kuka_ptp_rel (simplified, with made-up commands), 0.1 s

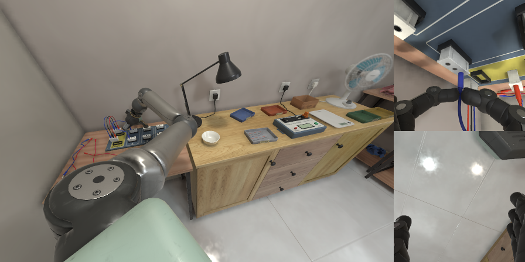R joints -9 107 -8 135 -66 1 45, 323 -411 -6, 0 0 -100, 0 100 0, 126, tips 0 -75 145, 23 74 147, 0 74 147, -23 74 147. L joints 73 21 80 79 64 -8 -159, 287 847 53, -24 59 -78, -92 -39 -1, 1, tips 0 11 129, 23 -92 138, 0 -8 130, -23 -90 138. Torso joints 602. Base. Head 45 38. Camera 114 61 551, 55 56 -62, 71 -71 0

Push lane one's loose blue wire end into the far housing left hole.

R: PTP_REL {A1 0.11, A2 -0.01, A3 -0.14, A4 0.00, A5 0.03, A6 -0.02, A7 -0.04}
L: PTP_REL {A1 0.00, A2 -0.03, A3 -0.01, A4 0.07, A5 0.01, A6 -0.03, A7 -0.03}
L: GRIP(17.9)
L: SET_thumb({thumb_x 0.0, thumb_y 1.0, thumb_z 0.6})
L: SET_middle({middle_x 0.0, middle_y -1.4, middle_z 0.5})
L: SET_ring({ring_x 0.0, ring_y -3.3, ring_z -3.0})
